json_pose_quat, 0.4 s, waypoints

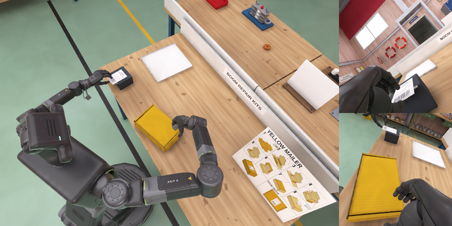R 451 -201 947, -29 4 -96, 58 80 -14, 60, tips 15 9 124, 21 84 126, 4 84 125, -13 85 122, -27 87 109. L 525 382 893, 67 -23 -71, -67 22 -71, 24, tips 15 -28 124, 21 -66 125, 4 -66 125, -13 -67 121, -28 -69 109. Base. Camera 24 -417 2060, 39 25 -89, 55 -83 1
{"right": {"position": [0.451, -0.201, 0.947], "rotation": [0.144, -0.315, -0.938, 0.026], "gripper": 0.060, "thumb": [0.015, 0.009, 0.124], "index": [0.021, 0.084, 0.126], "middle": [0.004, 0.084, 0.125], "ring": [-0.013, 0.085, 0.122], "little": [-0.027, 0.087, 0.109]}, "left": {"position": [0.525, 0.382, 0.893], "rotation": [0.223, -0.543, 0.747, -0.313], "gripper": 0.024, "thumb": [0.015, -0.028, 0.124], "index": [0.021, -0.066, 0.125], "middle": [0.004, -0.066, 0.125], "ring": [-0.013, -0.067, 0.121], "little": [-0.028, -0.069, 0.109]}, "base": [0.000, 0.000, 0.000]}

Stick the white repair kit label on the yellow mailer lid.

{"right": {"position": [0.451, -0.200, 0.947], "rotation": [0.143, -0.313, -0.938, 0.025], "gripper": 0.059, "thumb": [0.015, 0.010, 0.124], "ring": [-0.013, 0.084, 0.122]}, "left": {"position": [0.537, 0.379, 0.881], "rotation": [0.224, -0.543, 0.747, -0.312], "thumb": [0.015, -0.027, 0.124], "middle": [0.004, -0.066, 0.126], "little": [-0.028, -0.070, 0.109]}, "base": [0.000, 0.000, 0.001]}
